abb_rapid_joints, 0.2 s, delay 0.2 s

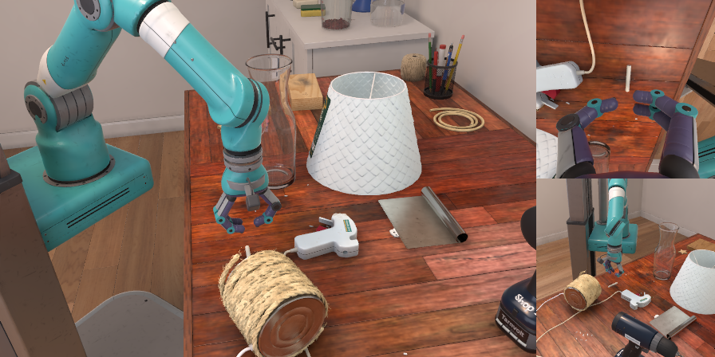R joints 86 39 88 -17 62 117, 89 -441 65, -1 0 -100, -78 63 1, 17, tips 0 -16 108, 10 15 109, -10 15 109. Torso joints 462. Camera -403 -881 573, 66 53 -53, 60 -80 -5
MoveAbsJ [85.9,39.1,87.9,-17.4,62.1,116.9], vmax, fine, tool0;
g_MoveTo 16.8;
Set_thumb [0.0,-16.2,108.4];
Set_index [9.7,15.0,109.0];
Set_middle [-9.7,15.0,109.0];
Set_torso [461.8];

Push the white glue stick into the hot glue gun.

MoveAbsJ [86.7,38.5,89.0,-16.7,61.5,121.7], vmax, fine, tool0;
Set_thumb [0.0,-16.0,108.7];
Set_index [9.7,14.6,109.2];
Set_middle [-9.7,14.6,109.3];
